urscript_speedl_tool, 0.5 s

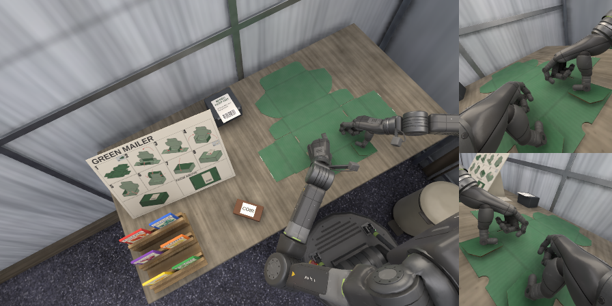R 343 994 451, -39 91 -17, -75 -20 63, 29, tips 16 17 107, 16 78 107, 6 44 74, -10 40 66, -21 39 59. L 259 994 406, 36 91 22, 9 21 -97, 29, tips 16 -17 107, 16 -78 107, 6 -44 74, -10 -40 66, -22 -39 59. Base. Camera 1008, -11 92 39, 99 11 0

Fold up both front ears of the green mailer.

speedl(in_tool([-0.006, 0.038, -0.149, 0.07, -0.38, -0.20]), a=5) # right
rq_move(178) # right
set_thumb([0.000, 0.000, 0.000]) # right
set_index([0.000, 0.000, 0.000]) # right
set_middle([0.000, 0.000, 0.000]) # right
set_ring([0.000, 0.000, 0.000]) # right
set_little([0.000, 0.000, 0.000]) # right
speedl(in_tool([-0.006, -0.038, -0.149, -0.06, -0.38, 0.21]), a=5) # left
rq_move(176) # left
set_thumb([0.000, 0.000, 0.000]) # left
set_index([0.000, 0.000, 0.000]) # left
set_middle([0.000, 0.000, 0.000]) # left
set_ring([0.000, 0.000, 0.000]) # left
set_little([0.000, 0.000, 0.000]) # left
set_base([0.000, 0.000, 0.000])
